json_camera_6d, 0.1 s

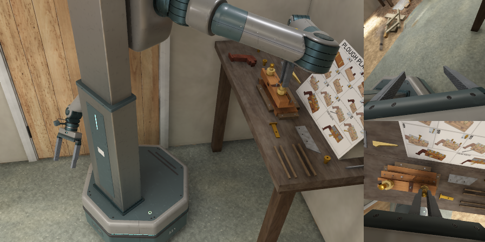R 419 -158 1536, -3 74 67, 17 67 -73, 17. L -593 208 1899, -21 98 7, -80 -21 57, 128. Base. Camera 1845, 3 -74 -67
{"right": {"position": [0.419, -0.158, 1.536], "rotation": [0.985, -0.093, 0.145, 0.170, 0.667, -0.725], "gripper": 0.017}, "left": {"position": [-0.593, 0.208, 1.899], "rotation": [-0.568, -0.066, -0.821, -0.796, -0.208, 0.568], "gripper": 0.128}, "base": [0.000, 0.000, 0.000]}

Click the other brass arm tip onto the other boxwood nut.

{"right": {"position": [0.418, -0.154, 1.540], "rotation": [0.985, -0.093, 0.145, 0.170, 0.667, -0.725], "gripper": 0.000}, "left": {"position": [-0.593, 0.208, 1.899], "rotation": [-0.568, -0.067, -0.820, -0.796, -0.207, 0.568], "gripper": 0.128}, "base": [0.000, 0.000, 0.000]}
